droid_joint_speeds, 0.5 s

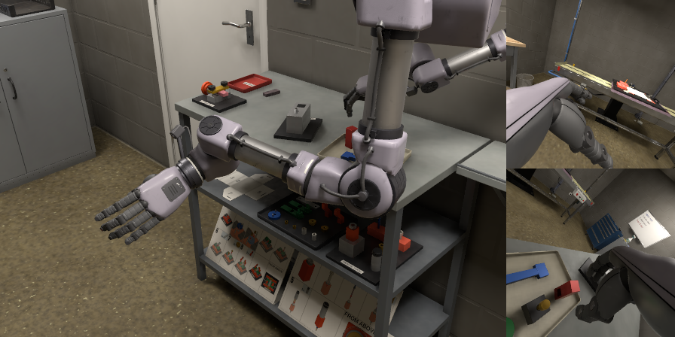R joints -54 31 119 -13 -16 20, 242 -367 113, 25 -17 -95, 92 35 18, 54, tips 15 12 124, 24 81 125, 5 80 125, -11 40 66, -27 38 60. L joints -6 9 107 126 66 -47, 492 392 177, 81 27 -51, 24 -96 -13, 96, tips 15 12 123, 26 -105 124, 5 -106 125, -16 -106 122, -40 -102 103. Torso joints 647. Base. Camera -154 1020 734, 42 -76 -49, -89 -46 -4

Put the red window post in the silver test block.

[0.22, 0.37, 0.11, 1.79, -0.39, -2.14, 0.53, 0.002, 0.006, 0.000, -0.001, -0.002, 0.000, 0.000, -0.003, 0.000, 0.000, 0.002, 0.000, -0.001, 0.000, -0.002, 0.00, 0.00, 0.00, 0.00, 0.00, 0.00, 0.00, 0.000, 0.000, 0.000, 0.000, 0.000, 0.000, 0.000, 0.000, 0.000, 0.000, 0.000, 0.000, 0.000, 0.000, 0.000, 0.000, 0.000, 0.000, 0.000]
